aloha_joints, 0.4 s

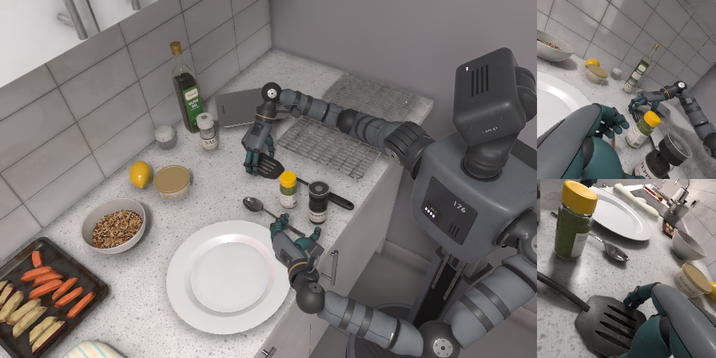R joints -22 61 58 77 88 -95 -51, 291 -531 15, -3 8 -100, 93 36 1, 78, tips 15 2 124, 24 94 126, 7 96 125, -10 41 56, -22 42 51. L joints 64 3 -64 67 123 -59 7, 367 -206 111, -80 -51 -33, -53 85 -3, 70, tips 15 -4 124, 21 -89 125, 4 -89 125, -13 -90 122, -28 -91 109. Torso joints 841. Camera 705 294 947, -31 -60 -74, -85 52 -6
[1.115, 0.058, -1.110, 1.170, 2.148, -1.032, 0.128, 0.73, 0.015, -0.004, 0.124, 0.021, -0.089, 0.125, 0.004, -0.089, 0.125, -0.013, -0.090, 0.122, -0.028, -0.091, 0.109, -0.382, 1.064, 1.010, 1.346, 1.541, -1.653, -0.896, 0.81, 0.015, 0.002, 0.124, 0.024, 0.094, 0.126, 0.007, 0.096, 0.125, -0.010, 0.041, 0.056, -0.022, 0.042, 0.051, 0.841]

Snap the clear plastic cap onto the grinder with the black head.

[1.115, 0.057, -1.110, 1.168, 2.149, -1.033, 0.127, 0.73, 0.015, -0.004, 0.124, 0.021, -0.089, 0.125, 0.004, -0.089, 0.125, -0.013, -0.089, 0.122, -0.028, -0.091, 0.109, -0.384, 1.064, 1.010, 1.347, 1.537, -1.652, -0.897, 0.83, 0.015, 0.001, 0.124, 0.024, 0.095, 0.126, 0.007, 0.097, 0.125, -0.010, 0.042, 0.056, -0.021, 0.041, 0.052, 0.841]
